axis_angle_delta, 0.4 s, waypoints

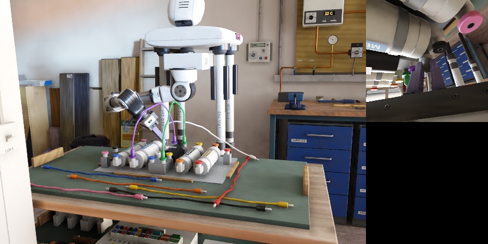R 476 -27 101, -44 44 -78, -71 -70 0, 13. Base. Camera 1785 527 429, -93 -32 -18, -32 95 -2

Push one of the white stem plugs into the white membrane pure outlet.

position: 0.0 0.0 0.1; rotation: -0.75 -0.66 -0.02 0.3; gripper: 2.6
